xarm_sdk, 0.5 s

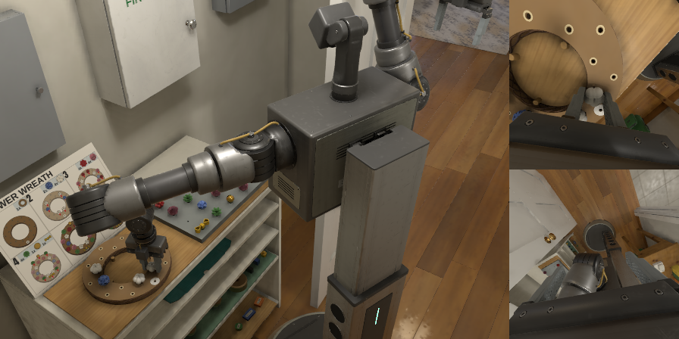R 30 -372 1486, 2 11 -99, -100 -7 -3, 110. L 280 502 888, 0 0 -100, -73 -68 0, 33. Base. Camera -736 764 2031, 67 -42 -62, -55 -83 -3
right.set_servo_cartesian([29.6, -372.3, 1486.0, -178.5, 6.1, -86.0])
right.set_gripper_position(850)
left.set_servo_cartesian([279.9, 502.1, 888.5, -179.9, 0.1, -47.2])
left.set_gripper_position(255)
base.move(0.0, 0.0, 0.0)

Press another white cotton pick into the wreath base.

right.set_servo_cartesian([29.6, -372.2, 1486.2, -178.5, 6.0, -86.0])
left.set_servo_cartesian([280.0, 502.3, 888.3, -179.9, 0.1, -47.2])
left.set_gripper_position(370)
